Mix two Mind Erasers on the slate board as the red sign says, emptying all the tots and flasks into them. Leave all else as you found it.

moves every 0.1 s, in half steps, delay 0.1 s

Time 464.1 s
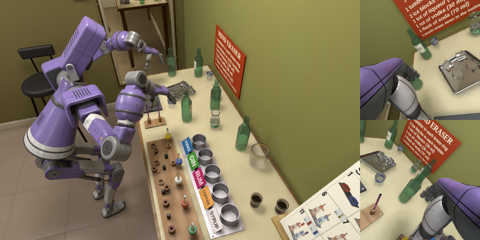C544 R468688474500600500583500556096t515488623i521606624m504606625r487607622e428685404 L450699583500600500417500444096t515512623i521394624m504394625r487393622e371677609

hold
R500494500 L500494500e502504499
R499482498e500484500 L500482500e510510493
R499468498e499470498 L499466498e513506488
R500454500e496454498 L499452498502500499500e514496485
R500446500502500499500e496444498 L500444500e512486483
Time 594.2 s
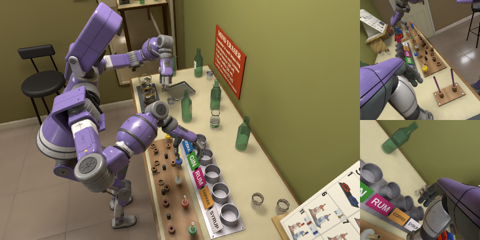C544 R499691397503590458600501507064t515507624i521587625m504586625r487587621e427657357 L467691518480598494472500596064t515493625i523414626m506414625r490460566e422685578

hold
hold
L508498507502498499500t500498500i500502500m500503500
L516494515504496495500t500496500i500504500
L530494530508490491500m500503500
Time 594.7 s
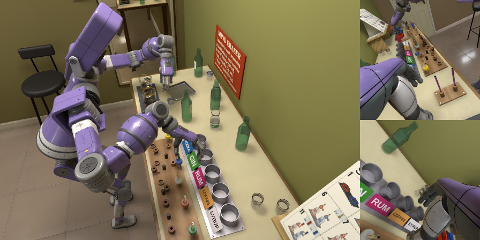C544 R499691397503590457600501507064t515507624i521587625m504586625r487587621e427657357 L469691519481598495471500596062t515492625i523415626m506416625r490460566e422685578

L545496547510486487500t500494500m500503500
L558502561515482484500t500499500m500501500
L568506571517480480500
L569512576519478478500
L568514579519478478500
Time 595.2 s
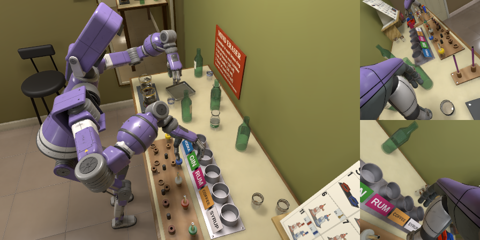C544 R499691397503590457600501507064t515507624i521587625m504586625r487587621e427657357 L483691534495600504457494590055t515488625i523418626m506418625r490460566e422681580

L568520581520476477500
L567524580520476477500
L565528581520478477500
L563530578519478478500
L563534578520478477500
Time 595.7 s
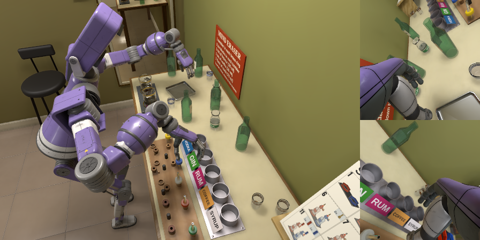C544 R499691397503590457600501507064t515507624i521587625m504586625r487587621e427657357 L501697555511597522438489578056t515489625i523418626m506418625r490460566e420679581

L563536578520476477500
L564536579520476477500
L563536578519478478500
L564538577520478477500
L566540575519478476500
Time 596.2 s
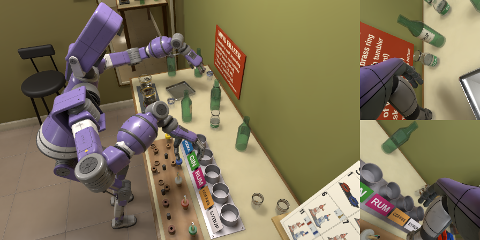C544 R499691397503590457600501507064t515507624i521587625m504586625r487587621e427657357 L518705577522588542422490561056t515489625i523418626m506418625r490460566e421682580

L568540574519478476500
L567538573519478478500
L559534563518482481500
L551530552515484484500
L538522534510488487500
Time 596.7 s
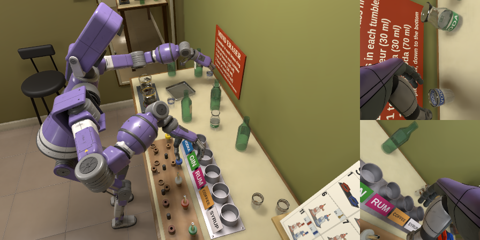C544 R499691397503590457600501507064t515507624i521587625m504586625r487587621e427657357 L534715596527576559411497545056t515489625i523418626m506418625r490460566e427683573

L524514519506494491500
L512510509504498495500
hold
hold
hold
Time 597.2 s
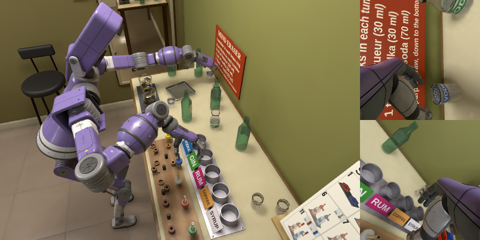C544 R499691397503590457600501507064t515507624i521587625m504586625r487587621e427657357 L539717600528572563409500541056t515489625i523418626m506418625r490460566e431683568

L500508500
L500520500
L502538499
L503548498
L502548499
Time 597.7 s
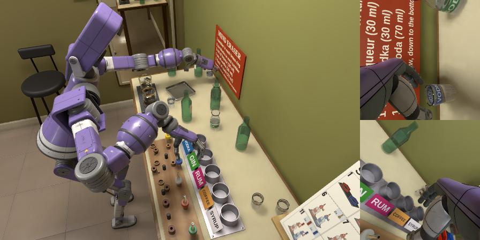C544 R499691397503590457600501507064t515507624i521587625m504586625r487587621e427657357 L539723600528572563409500541056t515489625i523418626m506418625r490460566e432684567

L500542500t500498500i500502500m500503500
L500528500t500496500i500505500m500505500
L500516497m500505500
L499508498t500496500i500505500m500505500
L500504500t500496500i500505500m500505500
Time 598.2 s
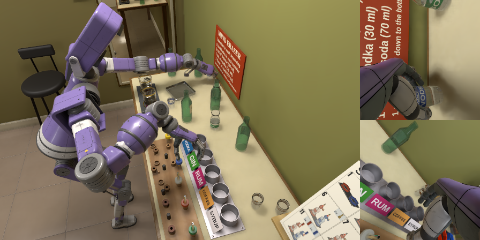C544 R499691397503590457600501507064t515507624i521587625m504586625r487587621e427657357 L539731600528572563409500541048t515485625i523423626m506423626r490460566e433687565

Lt500496500i500505500m500505500
Lt500495500i500506500m500505500
Lt500495500i500506500m500505500
Lt500500499i500503500m500501500
Lt501488498i500505499m500505498r500500499
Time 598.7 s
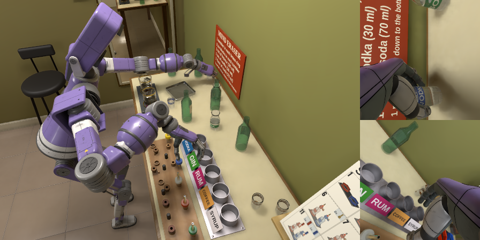C544 R499691397503590457600501507064t515507624i521587625m504586625r487587621e427657357 L539731600528572563409500541038t515482625i524430626m506429626r490460566e433687564

Lt502475494i499510497m500510496r500500497
L500498500t503466490i498515495m499515494
L498488501t502468490r500500497
L494474499498502501500t502468490i498516495m499516494r500500497
L482456496494506505500e477490537
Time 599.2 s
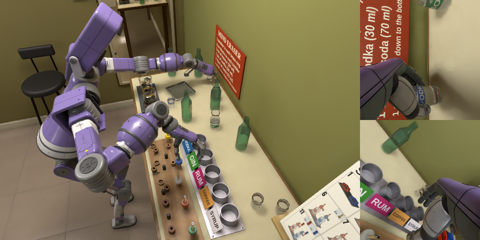C544 R499691397502590457600501507064t515507624i521587625m504586625r487587621e427657357 L539729600528572563409500541034t515479624i524430625m506430625r490460562e433687565

L464446489489514508500r500500497e462488553
L437442482485520514500
L414442474484524515500i498516496r500499497
L403446470482524516500
L398448466482522516500
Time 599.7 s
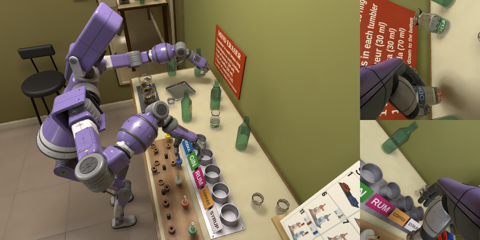C544 R499691397502590458600501507064t515507624i521587625m504586625r487587621e427657357 L525716595530581551416497554034t515479624i524430625m506430625r490459558e421685578

L397454465482520513500r500499499
L395456466484518512500
L395460466487516512500
L395462463490514510500r500499499
L395466463490510507500e416472535
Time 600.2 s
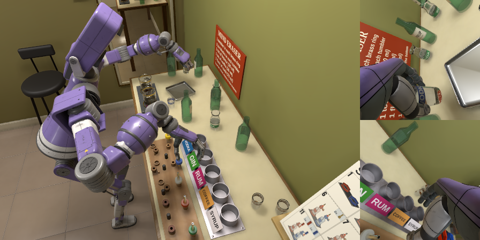C544 R499691397502590458600501507064t515507624i521587625m504586625r487587621e427657357 L498704586528589536426496568034t515479624i524430625m506430625r490458556e401683592

L394468464490508507500e411464531
L392470466493508508500
L391474464493508508500
L388478464492508506500
L388482464492508506500
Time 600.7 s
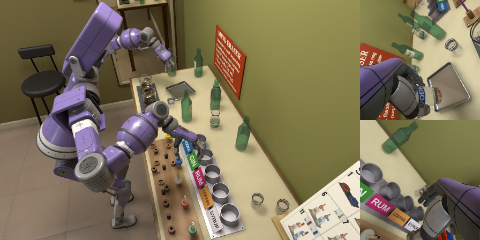C544 R499692397502590458600501507064t515507624i521587625m504586625r487587621e427657357 L470697576526592528432497573034t515479624i524430625m506430625r490457556e378673599

L388490466492508506500
L387496469493508508500e381364471
L386504470492510509500
L388512474490510507500
L401522481490510507500
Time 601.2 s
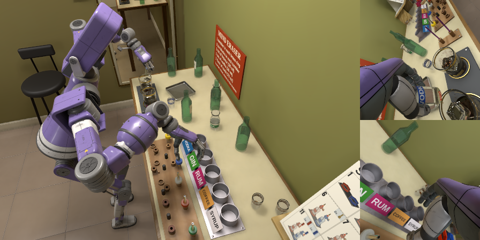C544 R499691397502590458600501507064t515507624i521587625m504586625r487587621e427657357 L440696568523595521438497579034t515479624i524430625m506430625r490457556e348644595

L422528488490510507500
L446528495
L469522498495504504500
hold
hold
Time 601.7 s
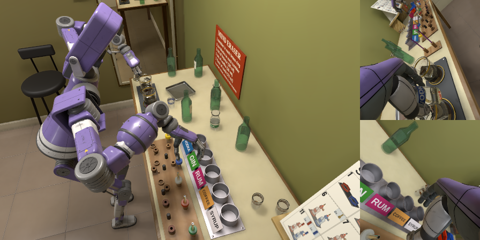C544 R499691397503590458600501507064t515507624i521587625m504586625r487587621e427657357 L425702565520597514443500582034t515479624i524430625m506430625r490457556e333635586

L500500500
hold
hold
hold
hold
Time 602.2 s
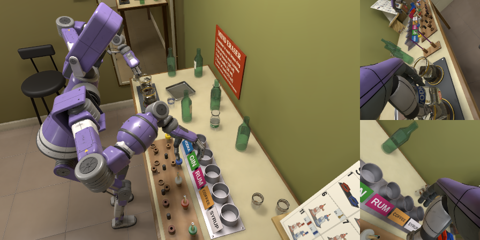C544 R499691397503590457600501507064t515507624i521587625m504586625r487587621e427657357 L424703565520597514443500582034t515479624i524430625m506430625r490457556e333636586

hold
hold
hold
L501500502498500504500
L501502502494500509500
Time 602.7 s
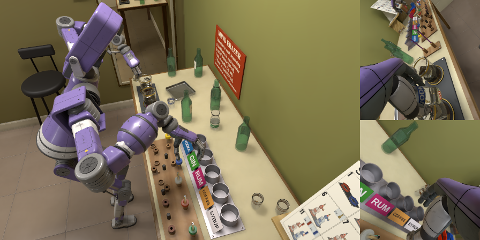C544 R499691397503590457600501507064t515507624i521587625m504586625r487587621e427657357 L424703565519597514443500582034t515479624i524430625m506430625r490457556e333636586

L504506502488500517500
L504508502482500523500
L505510504480500527500
L505510504480502530500
L505508504481502529500
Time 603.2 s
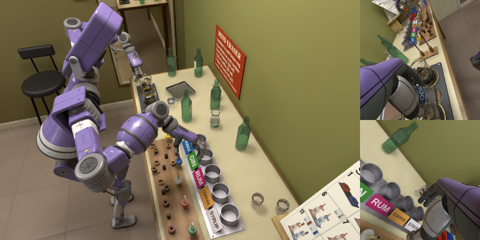C544 R499691397503590457600501507064t515507624i521587625m504586625r487587621e427657357 L425705565501600501444500583034t515479624i524431625m506430625r490457556e341640591

L505504504484500525500
L505502504485498524500
L505502504485500524500
L505502504485500524500t503467489i498518495m500517494
L506502505484500522500
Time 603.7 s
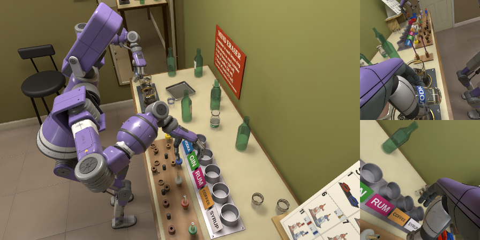C544 R499691397503590457600501507064t515507624i521587625m504586625r487587621e427657357 L425706566478597486444500583034t515479624i524431625m506430625r490457556e351650597

L506502505485500524500
L505502504485500524500
L507502502485500524500
L508502504484500522500
L508502504484500522500
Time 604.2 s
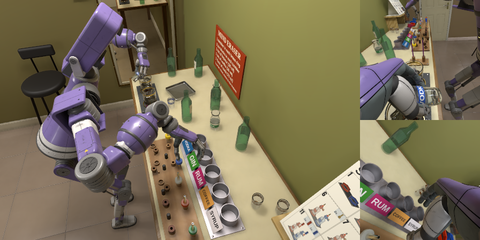C544 R499691397503590457600501507064t515507624i521587625m504586625r487587621e427657357 L426706566459587472444500583034t514479624i524431626m506430625r490457556e361661600

L506502505485500524500
L506502505485500524500
L508502504485500524500
L508500504485500524500
L508500504484500525500
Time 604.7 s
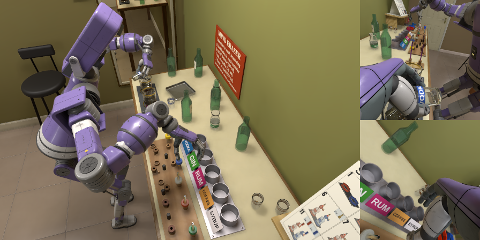C544 R499691397503590457600501507064t515507624i521587625m504586625r487587621e427657357 L427706567442572461444500583034t514479624i524431626m506430625r490457556e370671600

L506500505484500522500
L506500505487500520500
L505500504491500514500
L504500502494502509500
L501500502496502505500
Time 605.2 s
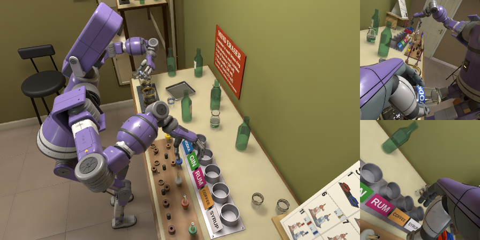C544 R499691397503590457600501507064t515507624i521587625m504586625r487587621e427657357 L428705568431556453444500583034t514479624i524431626m506430625r490457556e378678598

L500500500
hold
hold
hold
Lt505466489
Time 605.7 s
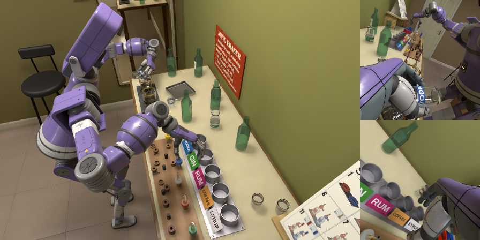C544 R499691397503590457600501507064t515507624i521587625m504586625r487587621e427657357 L428705568430554453444500583034t514479624i524431626m506430625r490457556e379678598

hold
hold
hold
hold
hold
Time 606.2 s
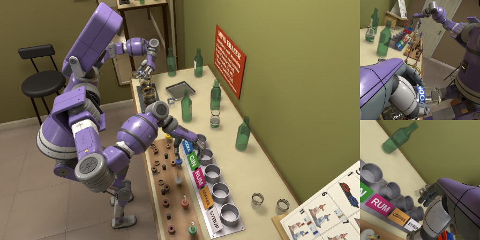C544 R499691397503590457600501507064t515507624i521587625m504586625r487587621e427657357 L428705568430554453444500583034t515480624i524431626m506430625r490457556e379678598

hold
hold
hold
hold
L499498498502498496500
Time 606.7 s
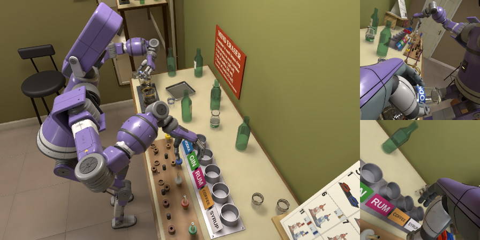C544 R499691397503590457600501507064t515507624i521587625m504586625r487587621e427657357 L428705568430554453444500583034t515480624i524431626m506430625r490457556e379678598

L498498497504498492500
L495496496509500486500
L494492495514500479500
L491490494518500474500
L490490493520498470500
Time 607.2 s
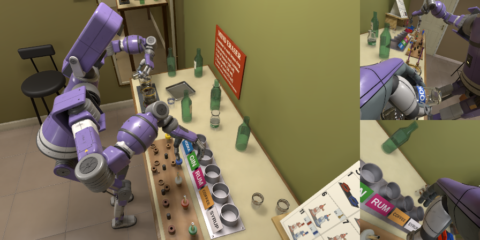C544 R499691397502590457600501507064t515507624i521587625m504586625r487587621e427657357 L428704567438566458444500583034t515480624i524431626m506430625r490457556e375675599

L491488494522498469500
L491486494522500469500
L494486495520500470500
L502486496520500470500
L533484508519496476500
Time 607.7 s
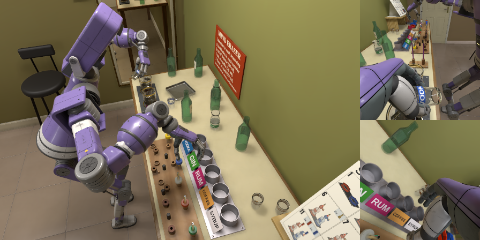C544 R499691397502590457600501507064t515507624i521587625m504586625r487587621e427657357 L426702566459587472443500582034t515480624i524431626m506430625r490457556e363663600

L570482520520492480500
L595488527520490483500e565548504
L604492530520488483500
L603494528520488483500t503466489
L603498528521488482500
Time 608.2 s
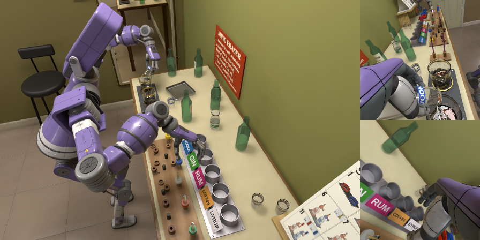C544 R499691397502590457600501507064t515507624i521587625m504586625r487587621e428657357 L447699572477596487437496577034t515480624i524431626m506430625r490457556e372668600

L607502530523490480500
L607504530524488482500
L607506530526488481500
L606510528524488479500
L603514528524488479500
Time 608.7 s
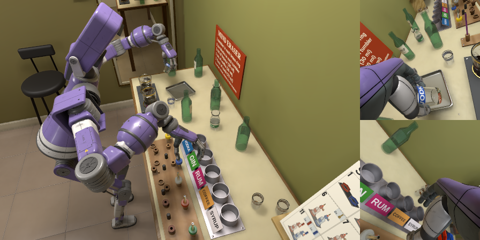C544 R499691397503590457600501507064t515507624i521587625m504586625r487587621e428657357 L476700581494600505428492569034t515480624i524431626m506430625r490457556e393675596

L603518528526486478500
L604522530526486478500e555502477
L603526528526488478500
L600530528528488477500
L600538528528486477500
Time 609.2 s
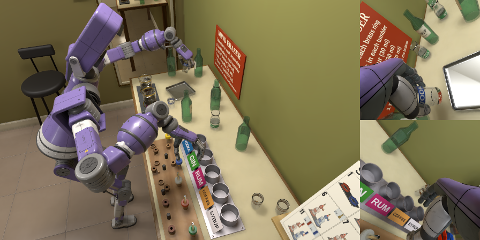C544 R499691397503590457600501507064t515507624i521587625m504586625r487587621e428657357 L503705589511596527420492559034t515480624i524431626m506430625r490457556e409676590

L600546528528486477500
L596550526528486477500
L592558524530486477500
L585564524530486477500
L576570521528486477500
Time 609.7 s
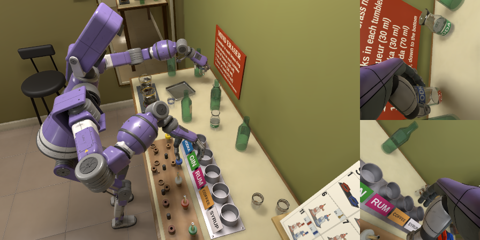C544 R499691397503590457600501507064t515507624i521587625m504586625r487587621e428657357 L529717597523583551412496547034t515480624i524431626m506430625r490457556e423681579

L559568516523490480500
L533554508514494489500
L511536504506498495500t501474493i498513497m499513496
L500522503t500491499i499504499m500504499
L498514501502500499500t500501500i500499500m500499500
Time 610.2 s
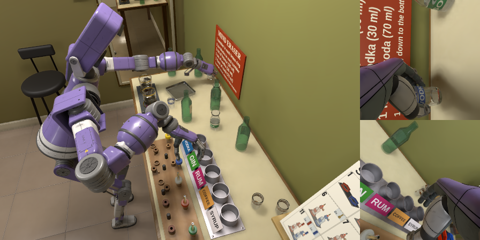C544 R499691397503590457600501507064t515507624i521587625m504586625r487587621e428657357 L539730600528572563409500541035t515480624i524431626m506430626r490457556e433685566

Lt500501500i500499500
Lt500501500i500498500m500498500
Lt500501500i500498500m500498500
Lt500504500i500494500m500495500r500501502
Lt500508500i500490500m500490500r500501505
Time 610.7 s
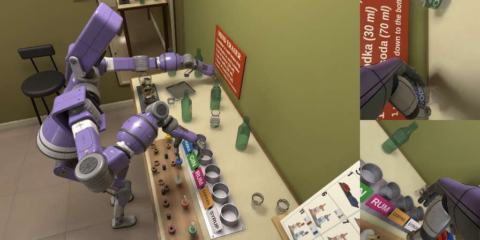C544 R499691397503590457600501507064t515507624i521587625m504586625r487587621e428657357 L539731600529572564409501541041t515483625i524428626m506427626r490457556e433686566

Lt500506500r500501505
Lr500501506
Lr500501505
Lr500501504
L500490500t500499500
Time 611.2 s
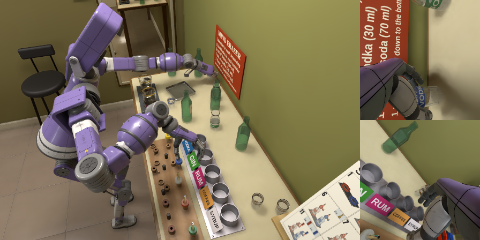C544 R499691397503590457600501507064t515507624i521587625m504586625r487587621e427657357 L539731600529572564409501541057t515489625i524418626m506417626r490459564e433686566

L499476498498500501500t500502500i499497500m500497500r500500501
L499452496493496500500t500508500i499491500m500492500
L499436488486492501500
L496428475477488502500
L494430462470484503500e501468512
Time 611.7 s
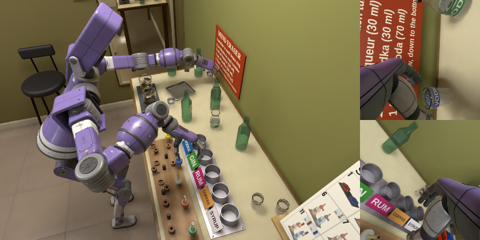C544 R499691397503590457600501507064t515507624i521587625m504586625r487587621e427657357 L539720598526576559407503537071t515496625i523410626m507410626r490460566e432683568

L494440452464482502500
L497454450464482502500
L499466448465484503500
L502472449465484503500
L501480452464482502500
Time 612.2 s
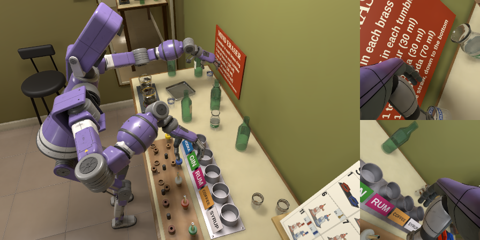C544 R499691397502590457600501507064t515507624i521587625m504586625r487587621e427657357 L538708585516592536403509520073t515497625i523409626m507409626r490460566e433677569

L504484455464482502500
L506490458465482503500
L509494458465482503500
L510498460465482503500
L510502460464482502500
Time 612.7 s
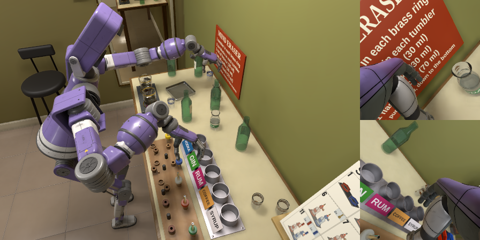C544 R499691397503590457600501507064t515507624i521587625m504586625r487587621e427657357 L539705572510599507401510500073t515497625i523409626m507409626r490460566e437674564

L511504462466484501500
L511508464467484502500
L512512466465482503500
L511516464464482502500
L507518472471484501500
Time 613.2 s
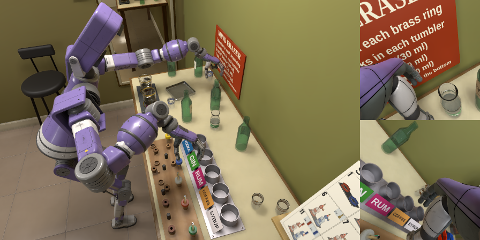C544 R499691397503590457600501507064t515507624i521587625m504586625r487587621e427657357 L542707561509597477402505482073t515497625i523409626m507409626r490460566e440674559

L504520479474486502500
L502516486481490502500
L500512493488494501500
L500506497494498499500
hold
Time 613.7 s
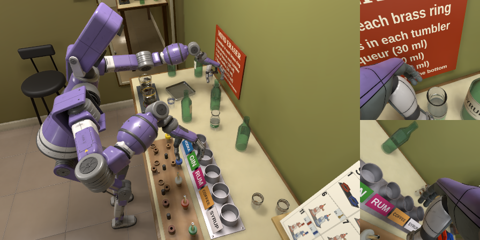C544 R499691397503590457600501507064t515507624i521587625m504586625r487587621e427657357 L542710556511591461404500472073t515497625i523409626m507409626r490460566e441677557

hold
hold
L502510496
L503524490
L504548479
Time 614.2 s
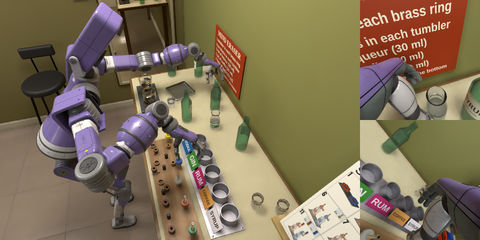C544 R499691397503590457600501507064t515507624i521587625m504586625r487587621e427657357 L543712555511591460404500472073t515497625i523409626m507409626r490460566e441677557

L507564472503500500500t500499500i500501500m500502500
L509566471t500497500i500503500m500505500
L508554477
L505536484t500497500i500503500m500505500
L503522490t500497500i500503500m500505500
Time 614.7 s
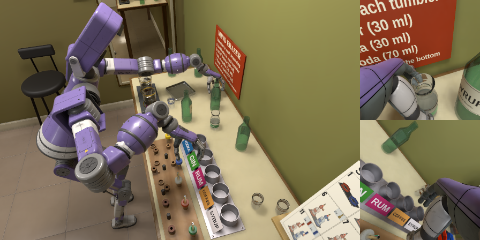C544 R499691397502590457600501507064t515507624i521587625m504586625r487587621e427657357 L544727549511592462404500472067t515495625i523412626m506414626r490460566e442682552

L501512494t500497500i500503500m500505500
L500504500t500497500i500504500m500506500
Lt500497500m500506500
Lt500497500i501504500m500506500
Lt500496500i501504500m500506500
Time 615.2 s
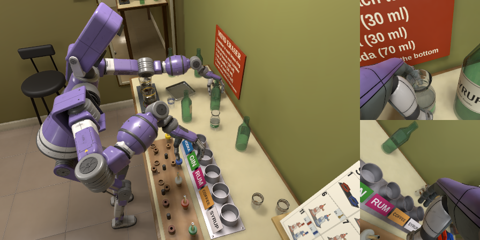C544 R499691397503590457600501507064t515507624i521587625m504586625r487587621e427657357 L545729548511592462404500472056t515491625i523417626m506423626r490460566e442683550

Li500504500m500506500
Lt500501500i500505500m500501500
Li500506500
Li500506500m500500499
Li500506499
